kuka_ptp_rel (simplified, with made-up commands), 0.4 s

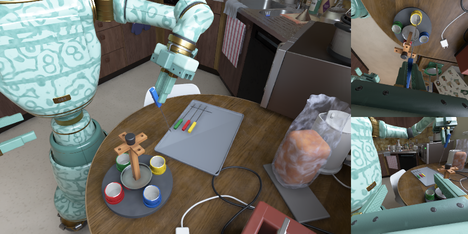R joints 30 48 -35 107 -68 79 -110, 376 -107 262, -22 97 -7, 97 22 11, 110. L joints 81 52 -57 96 135 -106 0, 516 220 325, 7 -50 -87, 97 24 -6, 11. Torso joints 327. Base. Camera 938 8 648, -65 41 -64, 52 85 1

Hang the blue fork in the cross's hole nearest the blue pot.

L: PTP_REL {A1 -1.14, A2 -6.56, A3 6.43, A4 -4.70, A5 0.93, A6 7.79, A7 -7.36}
L: GRIP(0.0)
